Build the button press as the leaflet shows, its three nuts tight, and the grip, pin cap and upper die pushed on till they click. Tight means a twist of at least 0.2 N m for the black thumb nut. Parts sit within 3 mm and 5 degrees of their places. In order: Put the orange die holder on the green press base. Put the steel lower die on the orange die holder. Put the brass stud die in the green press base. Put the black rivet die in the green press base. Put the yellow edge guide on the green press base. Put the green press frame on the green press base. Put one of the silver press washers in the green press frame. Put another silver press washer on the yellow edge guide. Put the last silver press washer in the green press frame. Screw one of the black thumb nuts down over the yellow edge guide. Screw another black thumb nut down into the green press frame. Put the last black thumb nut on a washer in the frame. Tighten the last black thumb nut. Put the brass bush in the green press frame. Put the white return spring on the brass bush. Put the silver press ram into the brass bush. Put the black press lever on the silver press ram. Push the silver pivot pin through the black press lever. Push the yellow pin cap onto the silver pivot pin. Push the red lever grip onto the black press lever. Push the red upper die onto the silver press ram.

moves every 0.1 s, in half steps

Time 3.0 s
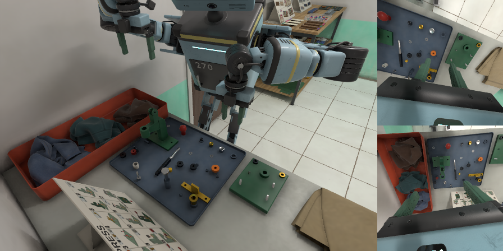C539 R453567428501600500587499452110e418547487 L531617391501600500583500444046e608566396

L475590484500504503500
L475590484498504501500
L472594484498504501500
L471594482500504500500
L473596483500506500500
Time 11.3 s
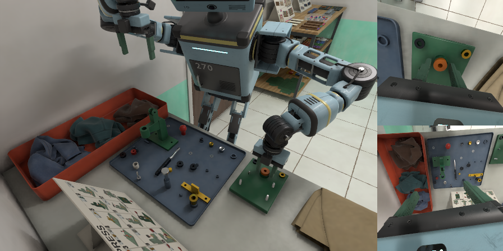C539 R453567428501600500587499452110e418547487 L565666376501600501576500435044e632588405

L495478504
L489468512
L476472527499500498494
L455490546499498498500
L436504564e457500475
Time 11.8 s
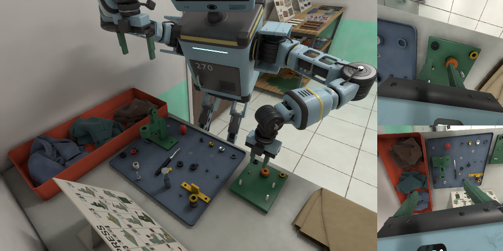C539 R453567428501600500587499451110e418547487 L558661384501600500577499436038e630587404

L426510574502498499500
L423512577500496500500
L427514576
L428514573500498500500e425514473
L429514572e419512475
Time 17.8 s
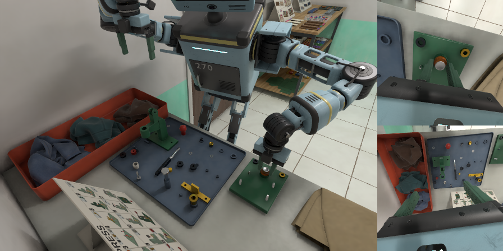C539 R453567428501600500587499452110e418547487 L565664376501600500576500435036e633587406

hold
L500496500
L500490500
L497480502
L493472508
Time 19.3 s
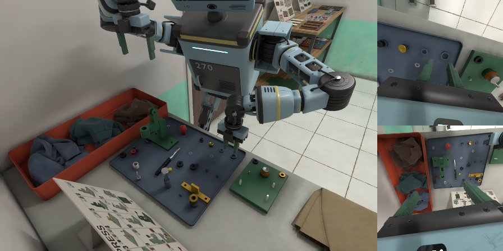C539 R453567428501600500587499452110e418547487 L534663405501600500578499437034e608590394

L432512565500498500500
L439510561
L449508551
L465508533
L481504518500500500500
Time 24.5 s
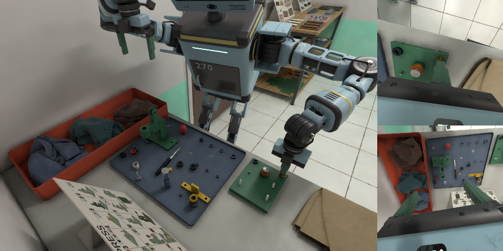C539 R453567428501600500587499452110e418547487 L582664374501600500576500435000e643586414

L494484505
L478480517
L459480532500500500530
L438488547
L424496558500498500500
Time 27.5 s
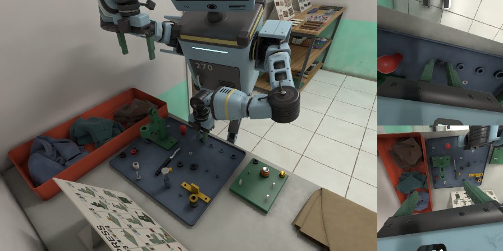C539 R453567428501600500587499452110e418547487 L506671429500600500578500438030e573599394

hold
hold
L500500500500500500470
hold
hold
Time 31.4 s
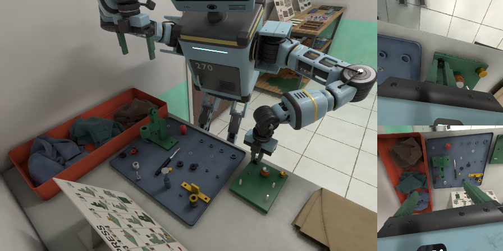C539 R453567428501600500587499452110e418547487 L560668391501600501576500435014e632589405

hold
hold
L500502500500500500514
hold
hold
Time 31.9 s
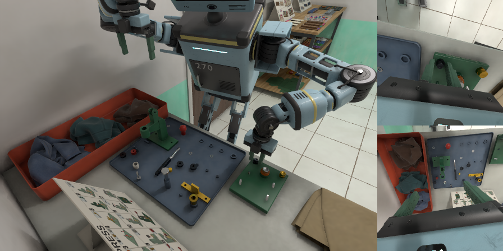C539 R453567428501600500587499452110e418547487 L560668391501600501576500435028e632589405

hold
L500494500
L500488500
L496478498
L488468494e489484493
L469468487
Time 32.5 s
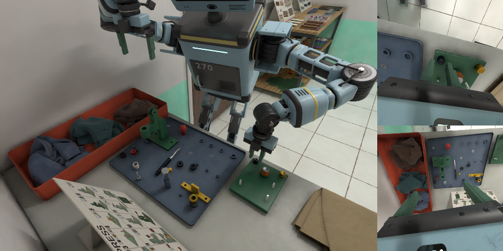C539 R453567428501600500587499452110e418547487 L559663391501600501576500435028e632587405

L446478474
L426488465499500498518
L415494458499498498500
L409498457
L412498457e411498471
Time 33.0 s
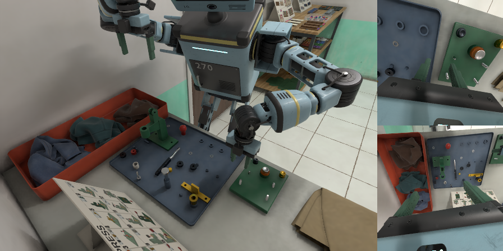C539 R453567428501600500587499451110e418547487 L539660381501600501577499436046e612587395

L412496457e407496477
L408496456498498501500e405500484
L408498456
L408498456
L411498459
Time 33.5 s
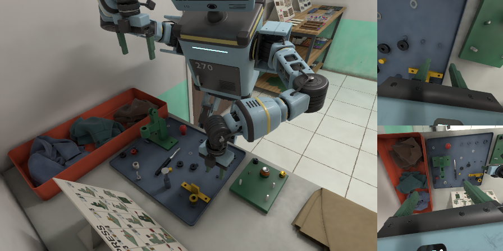C539 R453567428501600500587499451110e418547487 L514660368501600501577500437046e585588391

L415496458498498501500
L429498465
L451500477
L474500487
hold
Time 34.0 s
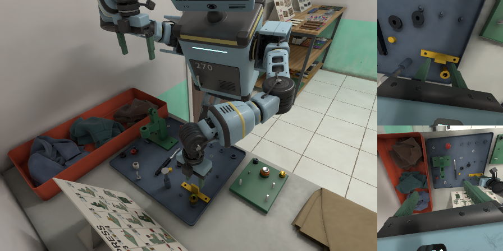C539 R453567428501600500587499451110e418547487 L498659361501600501578500438046e565590394

L500500497
hold
hold
L500504500
L500510500
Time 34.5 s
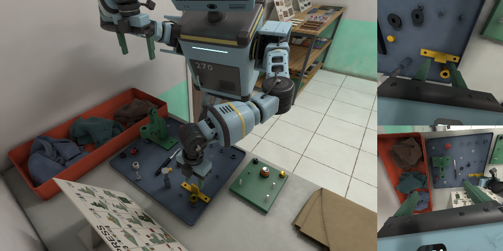C539 R453567428501600500587499452110e418547487 L498660360501600501578500438046e565590394

L500518500
L499524498498498501500
L502528499e497508500
L502528499
L500520500
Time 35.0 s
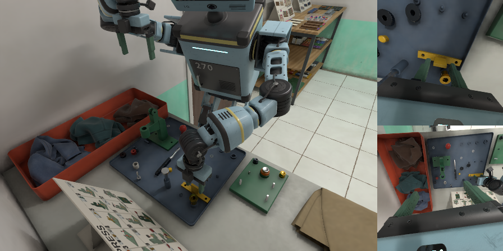C539 R453567428501600500587499451110e418547487 L498667360501600500579500438046e565593394

L500514500
hold
hold
L500500500500500500460
L500500500500500500460
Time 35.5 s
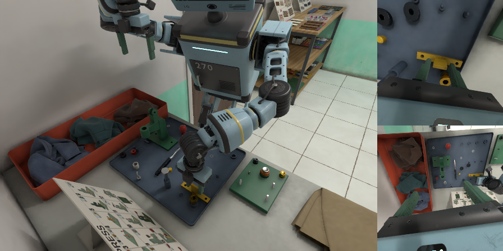C539 R453567428501600500587499452110e418547487 L498668360500600500579500438036e565594394

L500500500500500500460
L500500500500500500468
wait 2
L500490500
L501480502
L503462508
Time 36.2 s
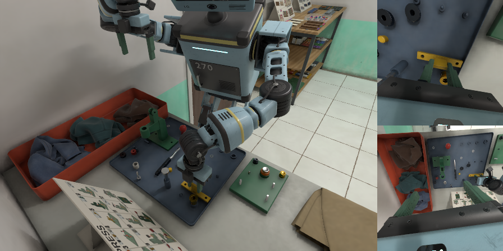C539 R453567428501600500587499452110e418547487 L498666360500600500579500438031e565593394

L505446516
L511432532
L516426546e537454488
L521424552502500499500e539452492
L521428552e533460494
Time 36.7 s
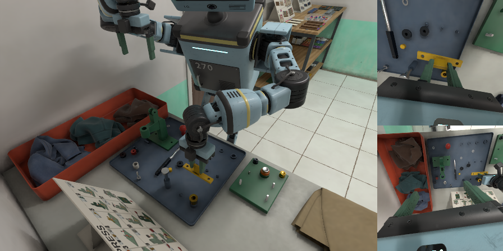C539 R453567428501600500587499452110e418547487 L501647370500600500579499438031e575583392

L515444542e526470497
L508466527
L504482512
hold
hold
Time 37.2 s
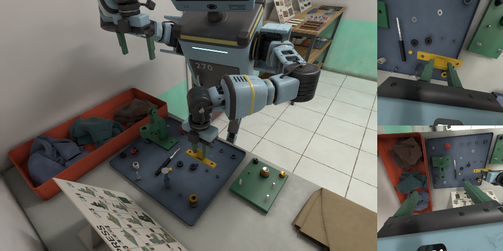C539 R453567428501600500587499452110e418547487 L503639376501600500579500438031e579578391

hold
hold
B500503499
B499506499
B498510498
B498513497
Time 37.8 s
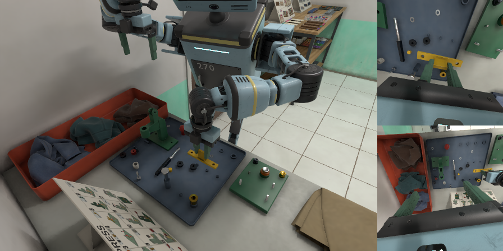C539 R455567427501600500587499451110e420547487 L506639375501600500578500438031e580578390

B498516497
B498518497
B497521496
B496524495
B496527494
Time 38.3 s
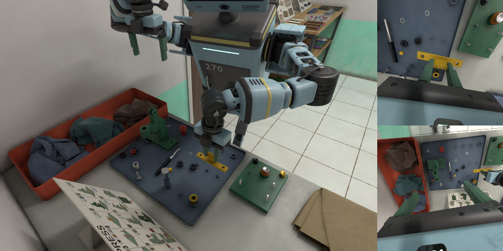C539 R465567424501600500586499450110e430547484 L514639371501600500577500437031e589578386

B496529494
B496530493
B496532493
B495534493
B495536493
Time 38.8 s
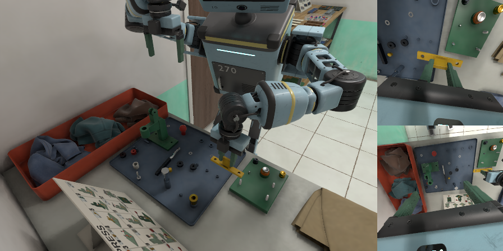C539 R479567420501600500585499447110e445547481 L527639365501600500576500435031e602578378

B495537492
B495537492
B495538492
B495539492
B495538492
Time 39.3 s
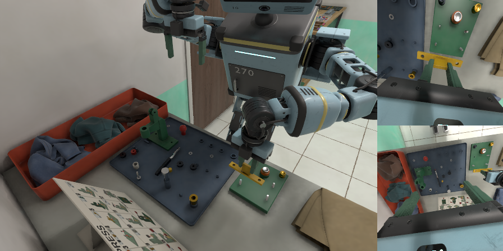C539 R496567413501600500583499445110e464547476 L542639358501600500574500432031e617578368

B495538492
B494538492
B494537493
B495535493
B496534493
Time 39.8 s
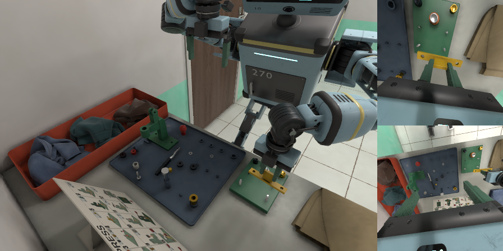C539 R512567407501600500582499442110e482547470 L557639350501600500572500430031e632578358

B496533493
B496532493
B496530494
B496527494
B496524495
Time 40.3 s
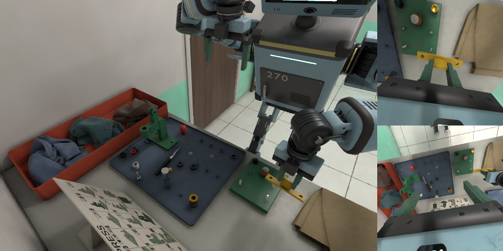C539 R525567401501600500580499440110e497547465 L568639343501600500570500428031e644578349

B497522495
B497520496
B498517497
B498513497
B498510498
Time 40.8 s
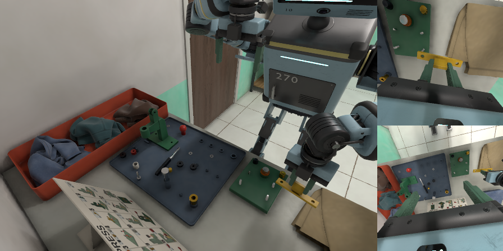C539 R532567398501600500579500439110e506547462 L575639339501600500569500427031e651578344

B499507499
B500504499
hold
hold
hold
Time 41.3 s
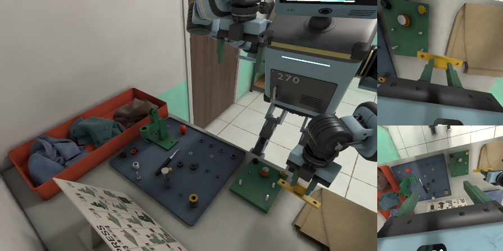C539 R533567398501600500579499439110e508547461 L575639339501600500569500427031e652578343

hold
hold
hold
hold
L494506515500498500500
L485514532500496500500
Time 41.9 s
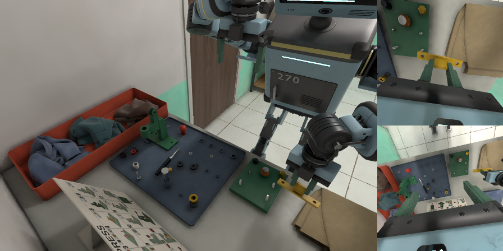C539 R533567398501600500579499439110e508547461 L575639340501600500569500428031e652578343

L472526555500496500500
L462534574500494500500
L458538585500492500500
L456540586500490500500e445514521
L461542577500492503500
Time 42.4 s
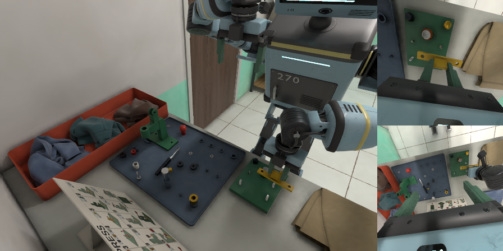C539 R533567398501600500579499439110e508547461 L565648360501600500574499433031e640583347

L470538562500494503500
L483530539
L491520517500498500500
L497510505
hold
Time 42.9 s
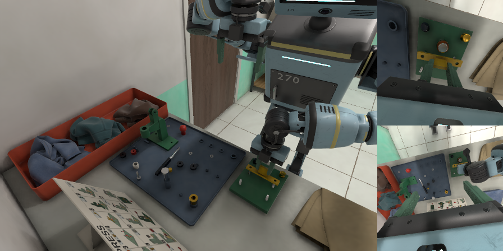C539 R533567398501600500579499439110e508547461 L560656370500600500576500435031e634587350

hold
hold
L500502500502500499500
L500506500
L500508500502500499500
L500510500
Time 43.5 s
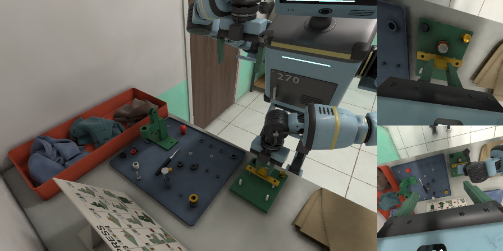C539 R533567398501600500579499439110e508547461 L560657370501600501576500435031e633588350

L500510500
L500510500
L500510500
L500510500
L500510500
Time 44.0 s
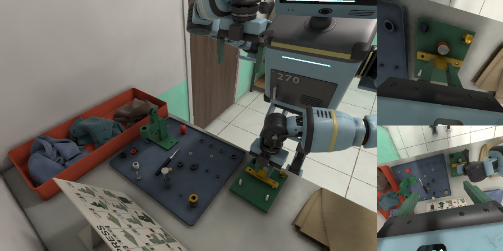C539 R533567398501600500579499439110e508547461 L560660370501600501576500435031e633589350

L500510500
L500510500
L500510500
L500510500
L500508500
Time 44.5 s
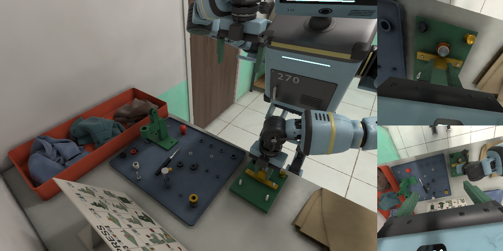C539 R533567398501600500579499439110e508547461 L560663370501600501576500435031e633591351

L500506500
hold
hold
L500500500500500500515
L500500500500500500513
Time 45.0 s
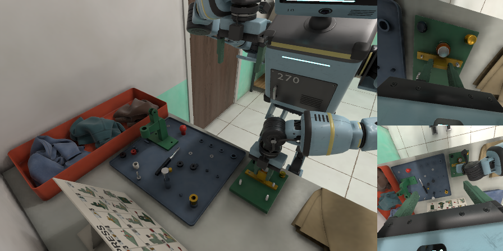C539 R533567398501600500579499439110e508547461 L560664370501600501576500435042e633592351

hold
hold
R498500501500502500460
R494504502500508500460e499490511 L500494500
R487510506500518500460e496484524 L500484500
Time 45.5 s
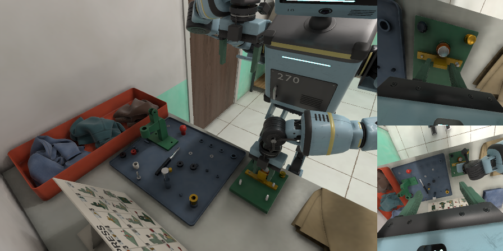C539 R532568398501600500576500436084e507546462 L560663370501600501576500435044e633591351

R472520512500532500460e490482536 L502470499
R460528517500546500467e488480546 L507464499
R454530519500554500500e487484548 L523464497
R451530519500556500500e484498541 L544468491
R453530517500556500500 L566478486
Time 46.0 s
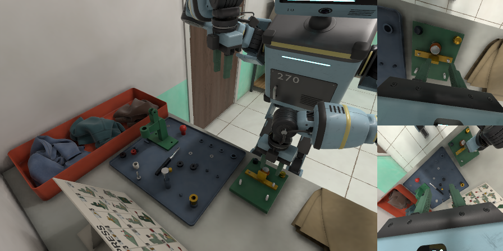C539 R521576403501600500539500408044e504543473 L567653368500600501576500435044e638586348

R454532519500556500500 L583486482e580482469
R452534520500556500500 L592490480e586484473
R451532521500556500500 L595488481e592490478
R453530517500556500500 L593490482e596492482
R453532517500556500500 L592492480502500499500e594492489
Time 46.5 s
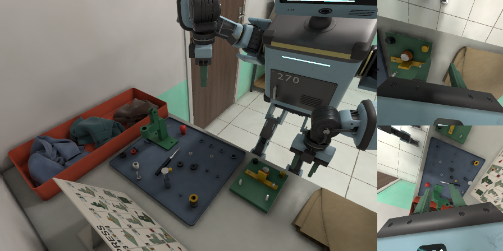C539 R507585408501600500485500401044e499547482 L592650363500600501576500435044e663583341

R454532519500554500500 L587492481e589494496
R454530519498554501500 L579490483e582494501
R454532519501554502500 L560494488e559496504
R454530519501554502500 L537496491
R451534519500556500500 L516500495
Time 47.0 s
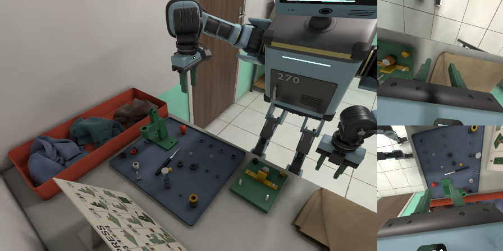C539 R494594413500600500437500422044e496551488 L609648360500600501576501435044e683581341

R451534519500558500500 L504500499
R451532519500556500500e495508522
R454532519498554501500
R455530518498554501500
R454532519500554500500
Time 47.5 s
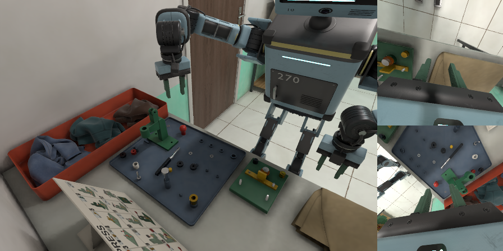C539 R481603418500600500406500465044e494555494 L609648360501600501576500435044e683581341

R452532520500556500500
R452534520500558500500
R451532519501558502500
R453532517501556502500
R454532519500554500500
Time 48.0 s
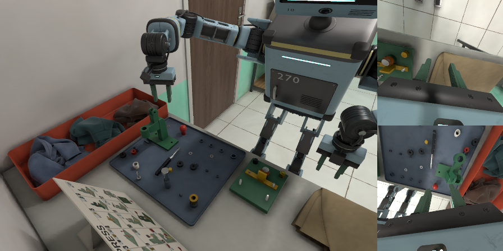C539 R468612423500600500402500520044e492559496 L609648360501600501576500435044e683581341

R454532519500554500500
R454532519498554501500
R457528517498550501500
R467520513500538500500
R481514508501522502500
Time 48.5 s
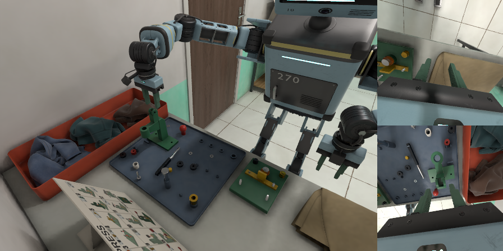C539 R457619428501600500420501560044e491563497 L609648360501600501576500435044e683581341

R492506503501510502500
hold
hold
R500506497
R499512496497498500500
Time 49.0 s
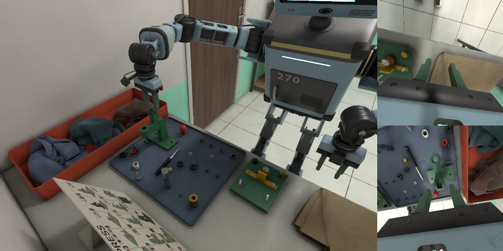C539 R456621427500600500421500562044e491564496 L609648360501600501576500435044e683581341

R500520497
R499528498500498500500
R499536498
R500538500
R500536500
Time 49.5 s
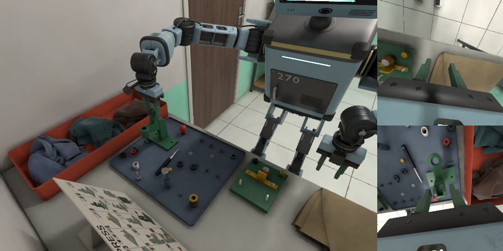C539 R456629427500600500420500561044e490567496 L609648360501600501576500435044e683581341

R500530500
R500524500
R500516500
hold
hold
